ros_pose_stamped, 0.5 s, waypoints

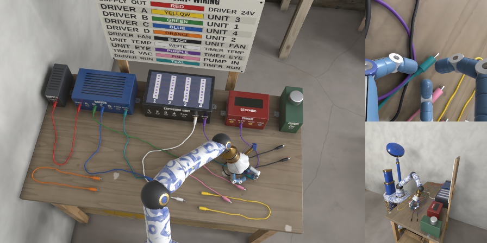R 499 -278 15, -19 -55 -82, -95 -10 29, 27, tips 0 -22 132, 19 11 133, -18 11 132. Base. Camera 46 -51 1478, 41 4 -91, 12 -99 0
pose: {position: {x: 0.4993, y: -0.2776, z: 0.0151}, orientation: {x: 0.734, y: -0.608, z: 0.105, w: 0.285}}
gripper: {position: 0.0271}
thumb: {thumb_x: 0.0000, thumb_y: -0.0216, thumb_z: 0.1323}
index: {index_x: 0.0188, index_y: 0.0108, index_z: 0.1328}
middle: {middle_x: -0.0184, middle_y: 0.0110, middle_z: 0.1322}
base: {forward: 0.0000, left: 0.0000, turn_left: 0.000}

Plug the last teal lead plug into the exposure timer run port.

pose: {position: {x: 0.4984, y: -0.2785, z: 0.0075}, orientation: {x: 0.734, y: -0.608, z: 0.105, w: 0.285}}
gripper: {position: 0.0108}
thumb: {thumb_x: 0.0000, thumb_y: -0.0149, thumb_z: 0.1324}
index: {index_x: 0.0101, index_y: 0.0056, index_z: 0.1329}
middle: {middle_x: -0.0106, middle_y: 0.0060, middle_z: 0.1331}
